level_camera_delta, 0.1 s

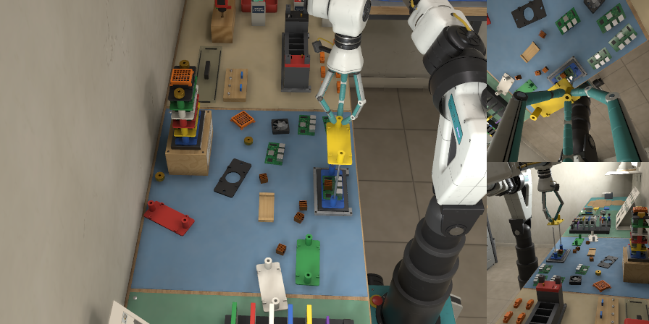R 213 1054 1047, -1 98 -19, 95 7 30, 13, tips 0 -13 199, 11 6 199, -12 7 199. Base. Camera 1283, -2 76 65, 100 2 0

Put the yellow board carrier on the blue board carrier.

R500509500500500500487t500507498i495496498m506495498 B500500500
